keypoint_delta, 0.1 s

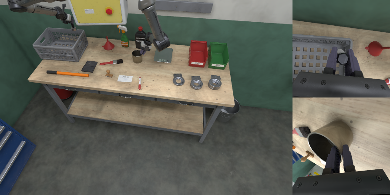R -62 1067 1339, -46 89 -8, 87 46 15, 12. L -711 855 1538, 15 77 62, 97 0 -23, 20. Base. Camera 2053, -2 80 60, 100 2 0

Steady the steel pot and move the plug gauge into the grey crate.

R500500501503502500495498499 L468525512475500506514500495 B500500500
